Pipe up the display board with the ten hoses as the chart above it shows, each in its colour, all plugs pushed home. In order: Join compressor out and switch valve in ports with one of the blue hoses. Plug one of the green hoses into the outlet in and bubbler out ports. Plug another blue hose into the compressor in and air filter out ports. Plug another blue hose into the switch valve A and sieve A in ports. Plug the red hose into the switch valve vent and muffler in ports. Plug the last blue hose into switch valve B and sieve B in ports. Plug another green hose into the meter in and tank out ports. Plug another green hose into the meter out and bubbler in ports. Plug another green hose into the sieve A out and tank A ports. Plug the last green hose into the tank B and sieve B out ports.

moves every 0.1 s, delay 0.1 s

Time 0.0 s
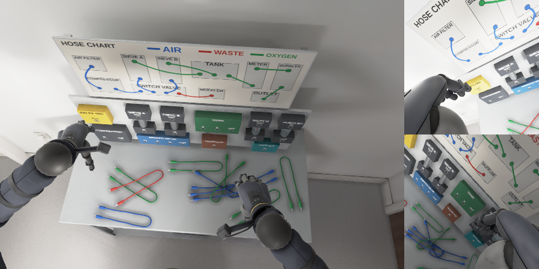C565 R533715294500600500481500598096t515488623i521606624m504606625r487607622l472604602e589708223 L423703330500600500519500402096t515512623i521394624m504394625r487393622l472396602e367691266

hold
Lm500502500
Li498500500m500519499r500511501l500502501
Li496500500m500544485r500542494l502524507
Li495500500m502554462r502563467l506554496
Lm502539457r503548448l507560467
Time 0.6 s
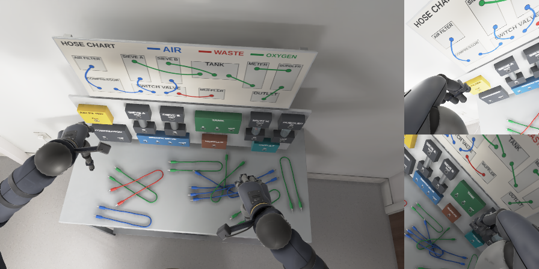C565 R533715294500600500481500598096t515488623i521606624m504606625r487607622l472604602e589708223 L423703330500600500519500402085t515512623i518395624m504430616r487426619l473413608e367691266

Li498500500m502515471l505536455
Lm501504488l501509467
Lm500501494l500499486
Lm500500496r500500498l500499496
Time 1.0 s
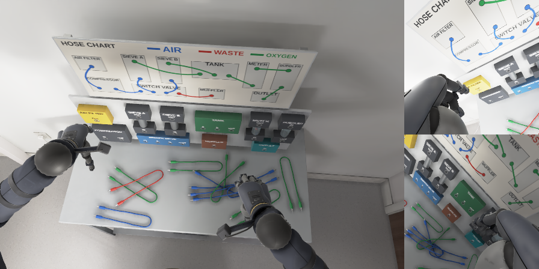C565 R533715294500600500481500598096t515488623i521606624m504606625r487607622l472604602e589708223 L423703330500600500519500402072t515512623i515395624m506456579r490460571l479462565e367691266

Rm500498500 Lr500500496l500499497
Ri498500500m500481499r500489501l500498501 Lr500499497
Ri496500500m500456485r500458494l502476507 Lr500500498
Ri495500500m502446462r502437467l506446496
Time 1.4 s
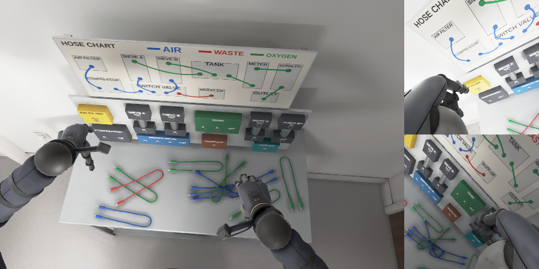C565 R533715294500600500481500598096t515488623i520606624m504592625r487598623l472602604e589708223 L423703330500600500519500402072t515512623i515394624m506456575r490460567l478461560e367691266

Rm502461457r503452448l507440467
Ri498500500m502484471l505464455
Rl501491467
Rm500499494l500501486
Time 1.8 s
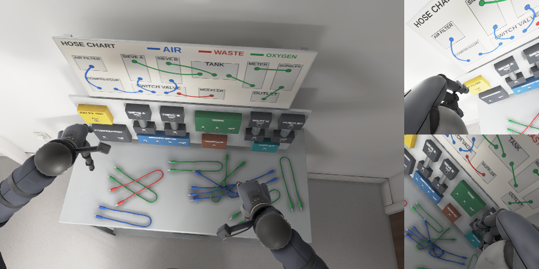C565 R533715294500600500481500598071t515488623i516604624m506544581r490540574l479537575e589708223 L423703330500600500519500402072t515512623i515394624m506456575r490460567l478461560e367691266

Rm500500495r500500498l500501496
R500502500r500501496l500501497e500502500 L500502500
R500508500r500500498e500508500 L500508500e500508500
R500515500r500500498e500515500 L500515500e500515500
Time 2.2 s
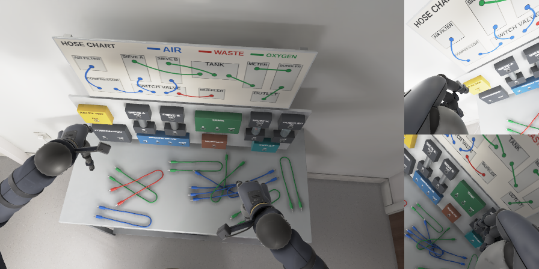C565 R533716294500600500481500598072t515488623i515606624m506543574r490540568l478539560e589710223 L423704330500600500519500402072t515512623i515394624m506456575r490460567l478461560e367693266

R500521500e500518497 L500521500e499521500
R500526500e500516491 L500526500e498524500
R500526499e500518493 L499526500e498524500
R500522499e500521498 L499522499e499522500
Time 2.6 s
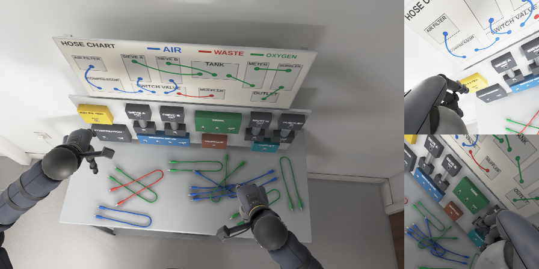C565 R534726294500600500481500598072t515488623i515606624m506543574r490540567l478539560e589717221 L423714330500600500519500402072t515512623i515394624m506456575r490460567l478461560e367703266

R499519500e500522502 L500519499e500520500
R500519500e500521502 L500519500e501519500
R500520500e500521501 L500519500e501520500
R500521500e500521500 L500520500e501521500
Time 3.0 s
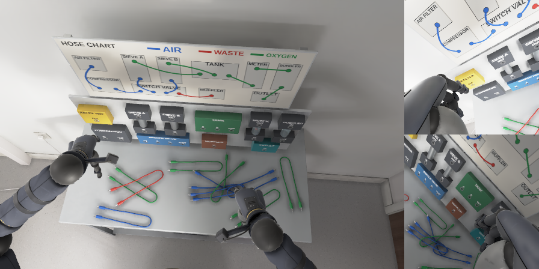C565 R533735294500600500481500598072t515488623i515606624m506543574r490540567l478539560e589726221 L423723330500600500519500402072t515512623i515394624m506456575r490460567l478461560e367711266

R500522500e500522500 L500521500e500522500
R500519499e500523503 L500519500e501520500
R500513499e500524509 L500513500e502516499
L500506500
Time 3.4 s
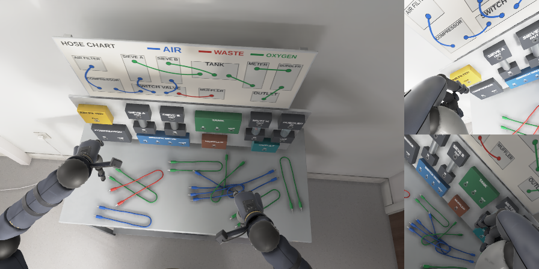C565 R533743294500600500481500598072t515488623i515606624m506543574r490540567l478539560e589734221 L423731330500600500518500402072t515512623i515394624m506456575r490460567l478461560e367718266

hold
L500500499
hold
hold
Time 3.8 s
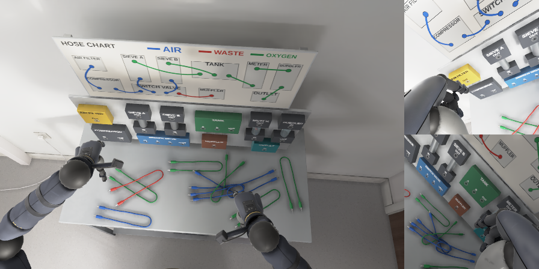C565 R534744294500600500481500598072t515488623i515606624m506543574r490540567l478539560e589737223 L423732330500600500518500402072t515512623i515394624m506456575r490460567l478461560e367720266

R496503501500496500500t500504501i500496501
R493507502500491499500t500512502i500489502
R488512502500484499500t500512501i500487501
R483516502500477499500t500512500i500487500
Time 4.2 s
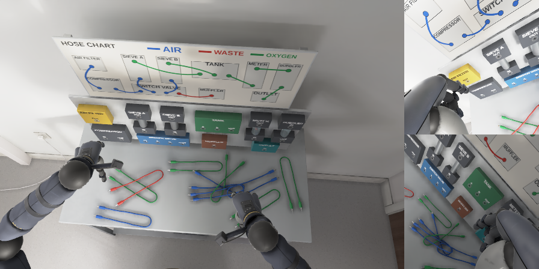C565 R531746295501600500472500596059t515496625i515597626m506543574r490540567l478539560e589738223 L423732330500600500519500402072t515512623i515394624m506456575r490460567l478461560e367720266

R478519503501472498500t500510500i500489500
R473521504502468498500t500511500i500488500
R471521504504466498500t500512500i500488500
R470520503505466498500t500510500i500488500
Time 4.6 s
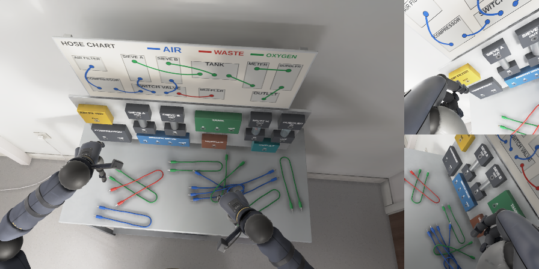C565 R523753296503600502439500579040t515508625i515583626m506543574r490540567l478539560e588740227 L423732330500600500519500402072t515512623i515394624m506456575r490460567l478461560e367720266

R470518502506466498500t500509500i500489500
R469516502508466499500t500509500i500495500
R469515501509467499500t500502500
R470515501511468499500t501509498i501487497m500500499r500500498l501500499
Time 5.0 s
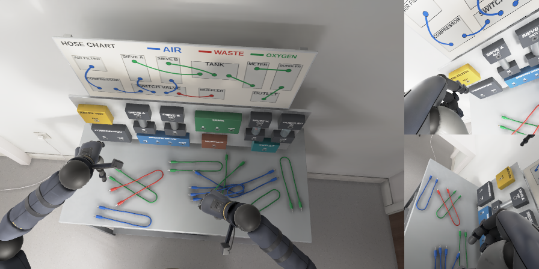C565 R508762297502599515406497533020t515522625i515570626m506543574r490540567l478539560e585750241 L423732330500600500519500402072t515512623i515394624m506456575r490460567l478461560e367720266

R471514501512468499500t500503500i500497500m500500501r500500499l501500500
R473514501513469499500t501510498i501492498m500501500
R478513501512473499500t502522493i503482493m500500498r500500498l500500498
R483511500511477499500t499499501i499504501m500500501r500500501l500500501
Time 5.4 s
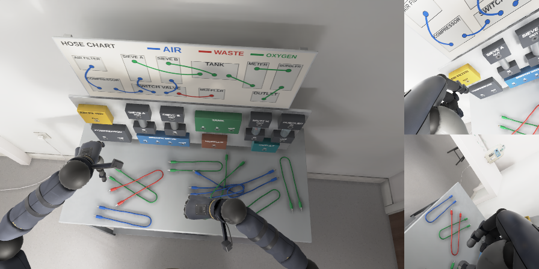C565 R497767298494595530400496492011t516527624i516563625m506543574r490540566l479539559e582757249 L423732330500600500519500402072t515512623i515394624m506456575r490460567l478461560e367720266

R488507500509483500500m500500501r500500501l500500501
R492505500506489500500
hold
hold
